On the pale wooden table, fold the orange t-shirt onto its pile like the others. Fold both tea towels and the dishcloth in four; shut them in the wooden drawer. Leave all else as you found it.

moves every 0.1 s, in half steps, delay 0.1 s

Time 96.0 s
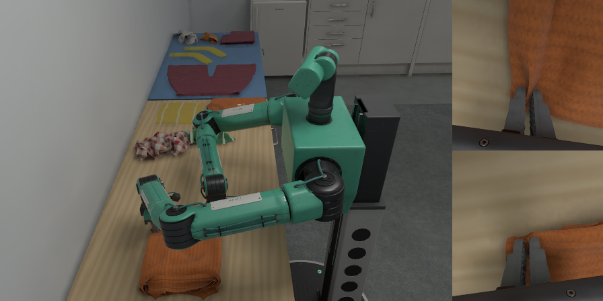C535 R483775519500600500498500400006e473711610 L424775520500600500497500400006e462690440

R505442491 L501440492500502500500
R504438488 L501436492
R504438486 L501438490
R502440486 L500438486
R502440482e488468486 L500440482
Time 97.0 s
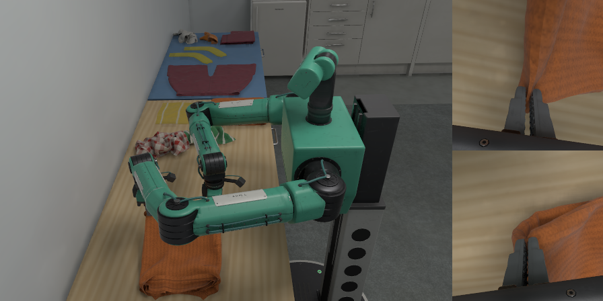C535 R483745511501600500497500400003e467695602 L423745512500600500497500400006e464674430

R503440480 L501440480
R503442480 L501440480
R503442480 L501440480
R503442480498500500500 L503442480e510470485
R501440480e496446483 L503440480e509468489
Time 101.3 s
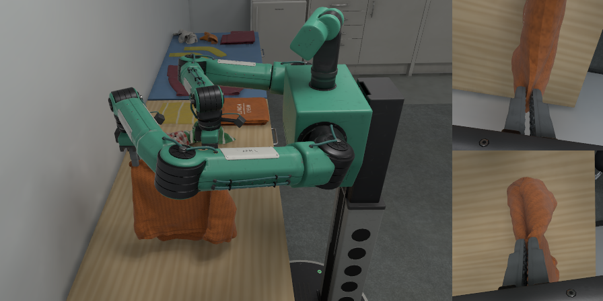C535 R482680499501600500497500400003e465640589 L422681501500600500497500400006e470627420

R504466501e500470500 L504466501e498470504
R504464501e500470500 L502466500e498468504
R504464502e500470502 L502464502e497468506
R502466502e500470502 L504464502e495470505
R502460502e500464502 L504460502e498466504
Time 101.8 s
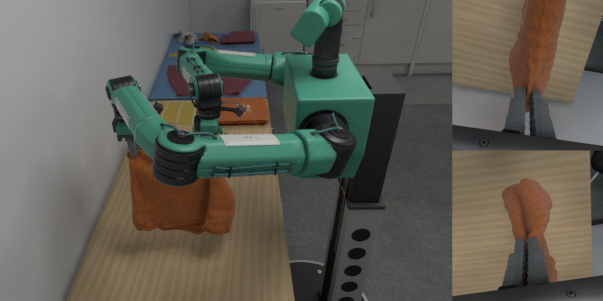C535 R482672499501600500497500400003e465631589 L422672501500600500497500400006e470618420

R504458501e500464500 L502460500e498464504
R504464501e500466502 L502464500e497466506
R504478502e500476502 L504476501e496474503
R502488502 L504488502
R502496502
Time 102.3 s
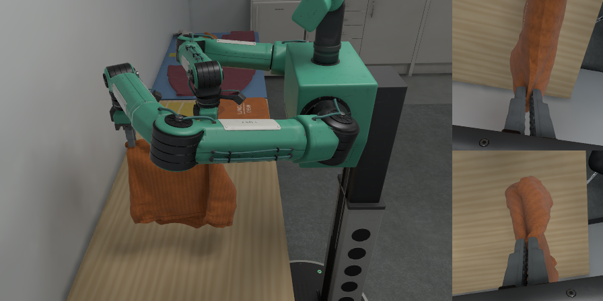C535 R482663499501600500497500400003e464622589 L423663500500600500497500400006e470608420

hold
hold
hold
hold
hold
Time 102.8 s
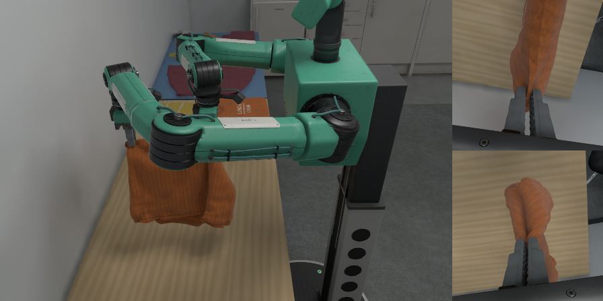C535 R482663499501600500497500400003e464621589 L422663501500600500497500400006e470608420

R502498512500494500500 L500496500500494500500
R499498524500488500500 L498496498500486500500
R495496538500480500500 L498494498500480500500
R494496546500476502500 L498494498500476500500
R494498550500474502500 L499494496500474500500
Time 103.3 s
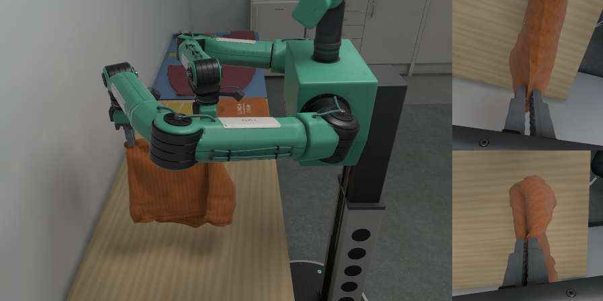C535 R481663503501600500506500400003e465622593 L422663500500600500505500400006e470608420

R492498547502474500500e509488552 L501496496500474500500
R490496547502474500500e513472552 L503496494500474500500
R490496547500474500500e515480554 L503496494500474500500
R488496547500474500500 L505496495500474500500
R486496549500474500500 L504496497500474500500
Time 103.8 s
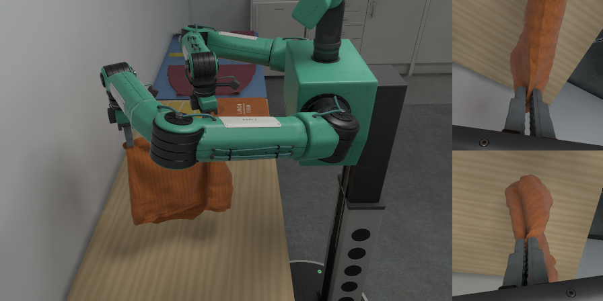C535 R478662516500600500529500404003e468619607 L421662498500600500529500404006e470607419

R484496548500474500500 L504496497500474500500
R482498546500474500500 L506496499500474500500
R482496544502474502500 L508496499500474500500
R482496544502474502500 L510494499500474500500
R480496544500472500500 L512494498500474500500e502490500
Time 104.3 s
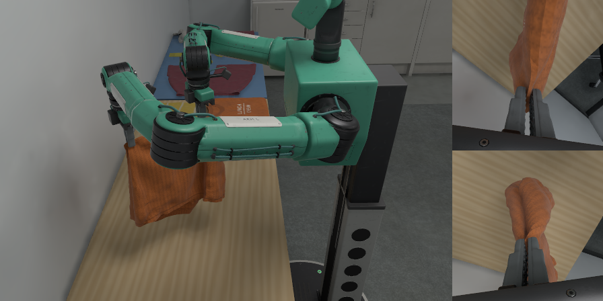C535 R473662528500600500551500414003e472621619 L422662498500600500552500414006e471606418

R478496542500474500500 L512496500500474500500
R478496542500474500500 L514496500500474500500
R478498542500474500500 L514498500500474500500
R475496539500474502500 L514496502500474500500
R475496537500474502500 L516496502500474500500
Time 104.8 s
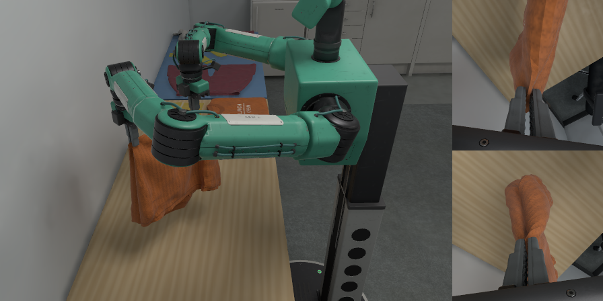C535 R467662540500600500571500430003e477624630 L425662497500600500571500430006e472604417

R475496537500474500500e518500531 L518496504500474500500
R473496535502474500500e518484529 L518496504500474500500
R471494535502474500500e519476527 L519496507500474500500
R472494533500474500500e517488524 L519496507500474500500
R472496533500474502500e514502520 L519496507500474500500
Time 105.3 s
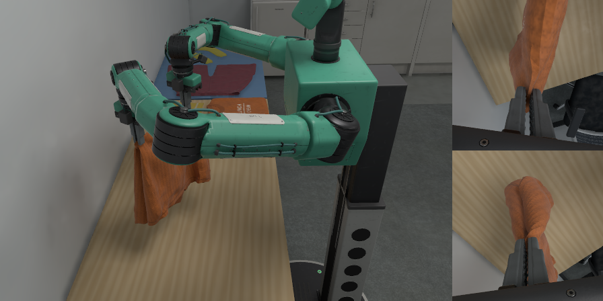C535 R459661550500600500586500449003e482622638 L429661499500600500586500449006e473602416

R472498533500474502500e512508518 L519496509500474500500
R470496530500474500500e510506515 L521496511500474500500
R470496528500474500500 L523496513500474500500
R470496526502474500500 L523496513500474500500
R471496524502474502500 L521496513500474500500
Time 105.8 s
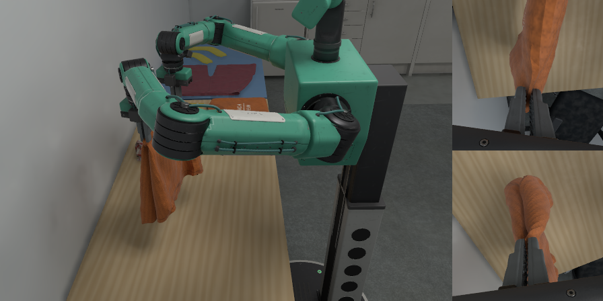C535 R450661559500600500596500471003e485623643 L434661501500600499596500472006e473600417

R469496522500474502500 L522496515500474500500
R469496522500474500500 L522498515500474500500
R475496519500478500500 L519498512502480500500e499490510
R484498512500486500500 L513496510502486500500
hold
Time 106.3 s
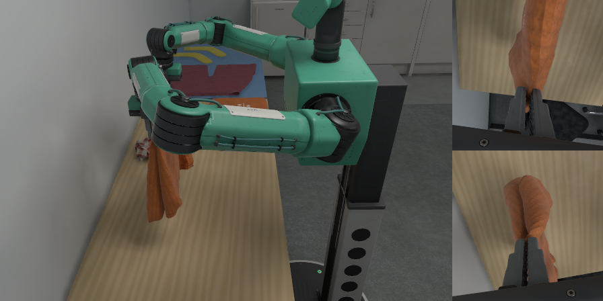C535 R442660565500600500600500494003e486624644 L438661505500600500600500494006e473598419

R502498500500498502500
R502496498
hold
hold
hold
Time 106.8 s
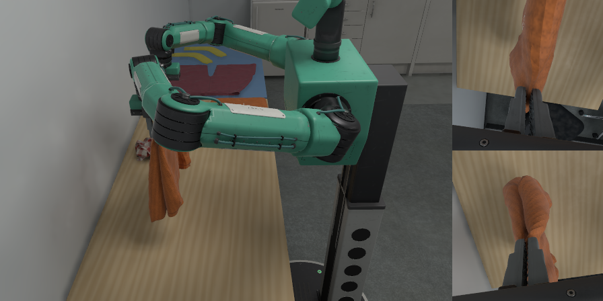C535 R441660566500600500600500497003e487624645 L439660506500600500600500497006e473597420

R504498497
L504498497
hold
R502498498
hold
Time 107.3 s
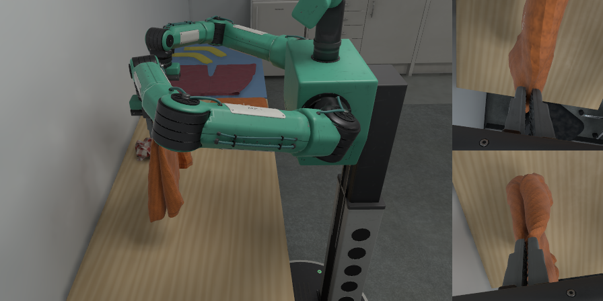C535 R441660565500600500600500497003e486624644 L439660506500600500600500497006e473597419

hold
hold
hold
hold
hold
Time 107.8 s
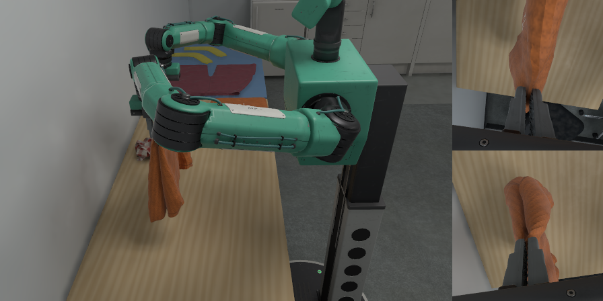C535 R441660565500600500600500497003e486624644 L439660506500600500600500497006e473597419

hold
hold
hold
hold
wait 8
B499497500
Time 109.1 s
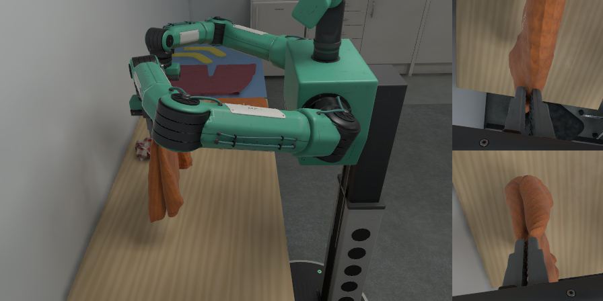C535 R441660565500600500600500497003e486624644 L439660506500600500600500497006e473597419

B498493500
B497487500
B496482500
B495477500
B494472500
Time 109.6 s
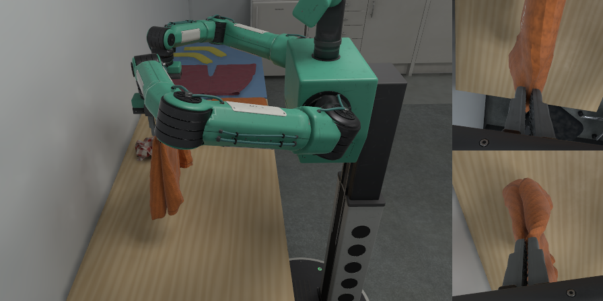C535 R442660570500600500600500497003e488624649 L440660510500600500600500497006e475597424

B493466500
B492462500
B491458500
B490453500
B489449500
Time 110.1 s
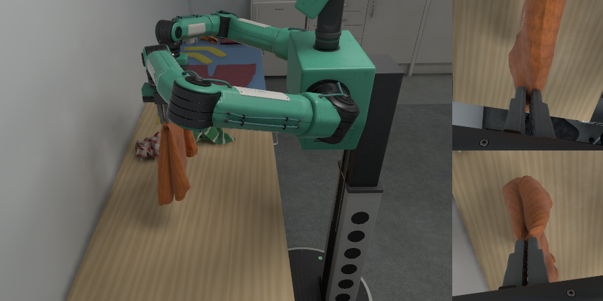C535 R447660588500600500600500497003e492624668 L445660529500600500600500497006e479597443

B488445500
B487442500
B486439500
B486435500
B486433500
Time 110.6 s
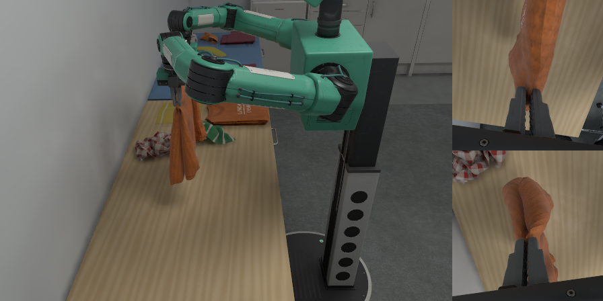C535 R454660618500600500600500497003e500624698 L452660559500600500600500497006e487597473

B485432500
B484430500
B484428500
B484426500
B484427500
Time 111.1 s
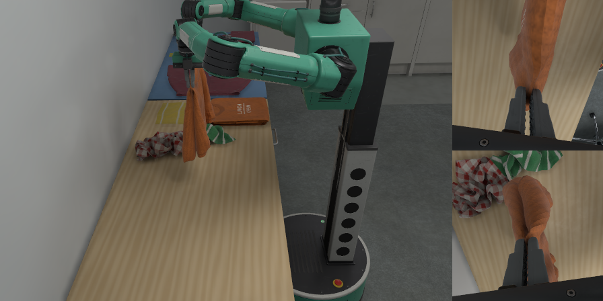C535 R463660655500600500600500497003e509624735 L462660596500600500600500497006e496597510

B484428500
B484427500
B484427500
B485429500
B485430500
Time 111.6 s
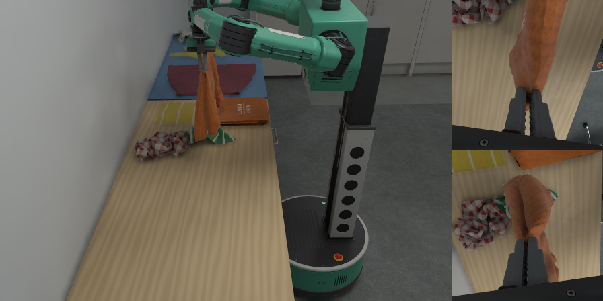C535 R473660695500600500600500497003e519624774 L471660635500600500600500497006e506597549

B485431500
B485433500
B486437500
B486439500
B487443500
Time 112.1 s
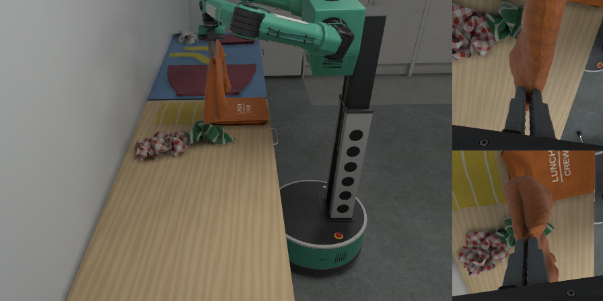C535 R482660732500600500600500497003e528624810 L480660672500600500600500497006e515597585

B489446500
B489450500
B490454500
B491458500
B492463500
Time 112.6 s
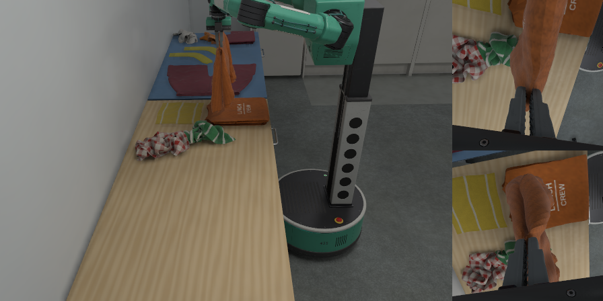C535 R489660760500600500600500497003e535624839 L487660700500600500600500497006e522597614

B493468500
B494473500
B495478500
B496483500
B498488500
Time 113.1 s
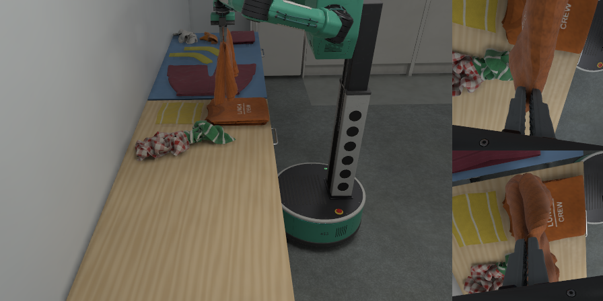C535 R493660776500600500600500497003e539624855 L492660717500600500600500497006e526597630

B499494500
hold
hold
hold
hold
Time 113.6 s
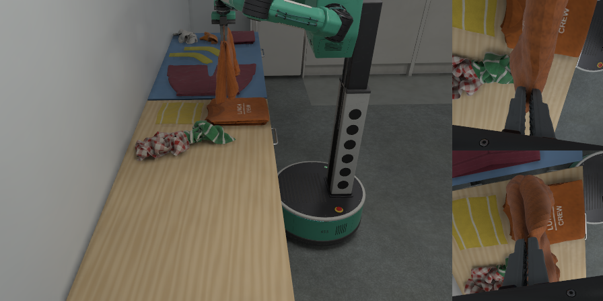C535 R494660779500600500600500497003e539624858 L492660720500600500600500497006e527597633

hold
hold
hold
hold
hold
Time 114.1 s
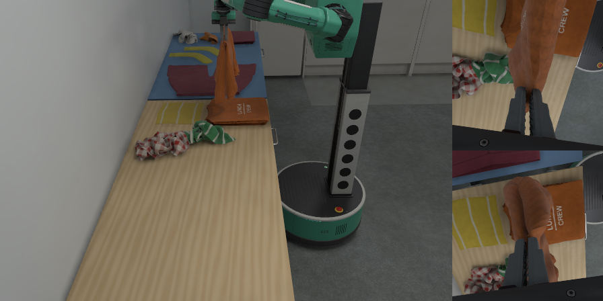C535 R494660779500600500600500497003e539624858 L492660720500600500600500497006e526597633

hold
hold
hold
hold
hold
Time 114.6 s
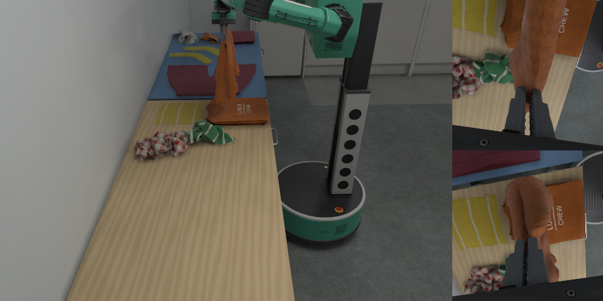C535 R494660779500600500600500497003e539624858 L492660720500600500600500497006e527597633

hold
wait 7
R500498498 L500498498
R492498499 L492498497
R480498497 L480500497
R468500496 L466500498
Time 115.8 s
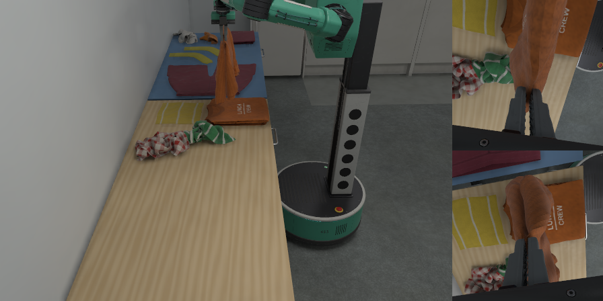C535 R493660779500600500600500497003e539624858 L491660720500600500600500497006e526597633

R458500497 L458500497
R454500496 L454500496
R456500496 L454500496
R456500496 L456500496
R456500496 L458502497
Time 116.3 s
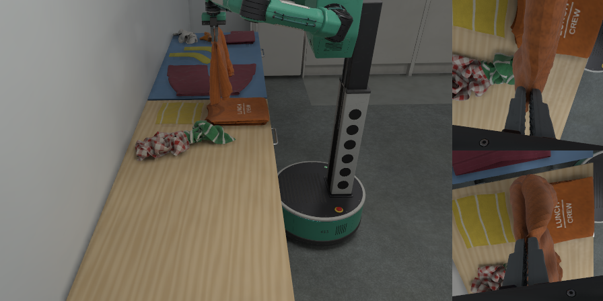C535 R481661779500600500600500497003e535624853 L480661719501600500600499497006e524600637

R456502496 L456502496
R456504498 L454504496
R456504496e480496467 L454504496
R456506496e484496470 L456506496
R456506496e482498465 L456506496e488510531
